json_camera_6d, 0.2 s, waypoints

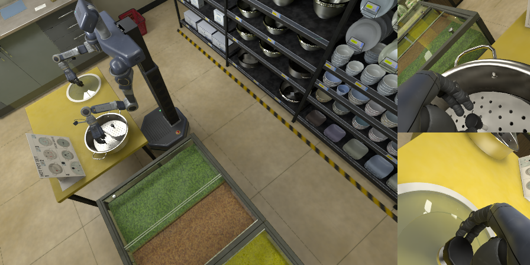R -1058 -442 1892, 13 46 88, 52 72 -46, 36, tips 15 19 124, 24 71 125, 6 71 125, -10 43 56, -22 41 51. L -706 56 1560, 15 52 84, -37 -76 53, 22, tips 14 -27 124, 24 -64 126, 5 -64 125, -10 -43 55, -22 -42 51. Base. Camera 2163, -13 -46 -88
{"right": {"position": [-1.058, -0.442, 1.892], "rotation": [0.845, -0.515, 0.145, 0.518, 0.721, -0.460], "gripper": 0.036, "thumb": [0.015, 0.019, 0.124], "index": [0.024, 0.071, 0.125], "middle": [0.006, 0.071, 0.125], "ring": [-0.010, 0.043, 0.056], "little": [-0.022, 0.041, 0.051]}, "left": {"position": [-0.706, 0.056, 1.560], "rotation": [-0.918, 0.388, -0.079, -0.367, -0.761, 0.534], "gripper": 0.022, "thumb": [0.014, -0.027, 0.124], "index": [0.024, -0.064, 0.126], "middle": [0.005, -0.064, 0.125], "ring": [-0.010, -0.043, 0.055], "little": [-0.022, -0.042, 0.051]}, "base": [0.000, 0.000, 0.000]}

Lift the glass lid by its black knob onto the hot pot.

{"right": {"position": [-1.060, -0.440, 1.892], "rotation": [0.989, -0.124, -0.085, 0.070, 0.878, -0.474], "gripper": 0.022, "thumb": [0.020, 0.064, 0.106], "index": [0.021, 0.047, 0.117], "middle": [0.006, 0.049, 0.117], "ring": [-0.010, 0.043, 0.056], "little": [-0.021, 0.041, 0.051]}, "left": {"position": [-0.708, 0.039, 1.521], "rotation": [-0.926, 0.374, -0.060, -0.344, -0.764, 0.546], "gripper": 0.050, "thumb": [0.014, -0.012, 0.124], "index": [0.024, -0.081, 0.125], "middle": [0.006, -0.080, 0.125], "ring": [-0.010, -0.042, 0.061], "little": [-0.021, -0.040, 0.054]}, "base": [0.000, 0.000, 0.000]}
